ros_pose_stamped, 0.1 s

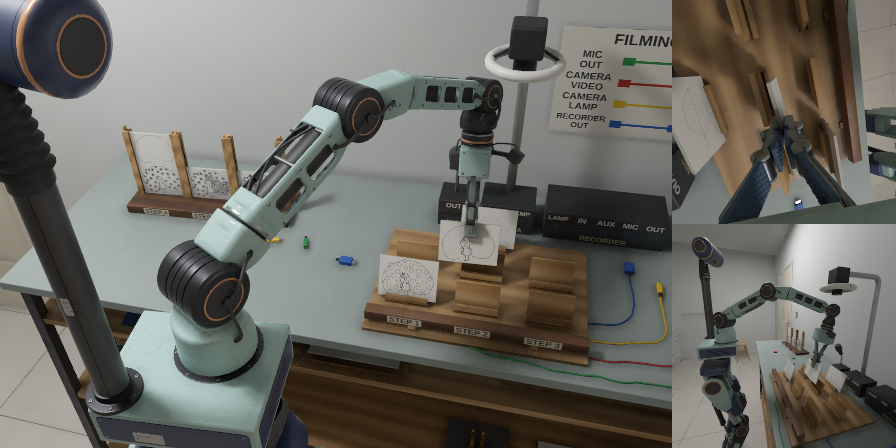R 469 -406 139, -29 0 -96, -95 7 29, 4. Base. Camera -671 -372 1021, 77 17 -61, 18 -98 -5
pose: {position: {x: 0.4687, y: -0.4056, z: 0.1390}, orientation: {x: 0.676, y: -0.722, z: -0.099, w: 0.109}}
gripper: {position: 0.0036}
base: {forward: 0.0000, left: 0.0000, turn_left: 0.000}

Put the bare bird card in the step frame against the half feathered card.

pose: {position: {x: 0.4735, y: -0.3649, z: 0.1600}, orientation: {x: 0.683, y: -0.712, z: -0.102, w: 0.123}}
gripper: {position: 0.0000}
base: {forward: 0.0000, left: 0.0001, turn_left: 0.000}
